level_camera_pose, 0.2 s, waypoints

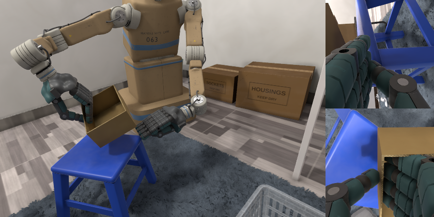R -322 326 673, 40 91 14, 86 -42 28, 0, tips 0 -13 179, 43 12 183, 14 12 183, -14 12 183, -43 12 183. L -96 463 729, -88 28 -37, 26 96 10, 0, tips 0 -15 179, 43 -26 197, 14 -26 197, -14 -26 197, -43 -26 197. Camera 739, -3 43 90, 100 7 0
R419582418540591514586458528000t500500500i500500500m500500500r500500500l500500500 L476616432412528463526596510000t500500500i500500500m500500500r500500500l500500500

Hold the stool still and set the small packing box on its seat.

R418584413541591506590458513000t500505498i500496499m500498499r500498499l500498499 L476616433412529463527596511000t500474480i500513498m500508499r500508499l500512498
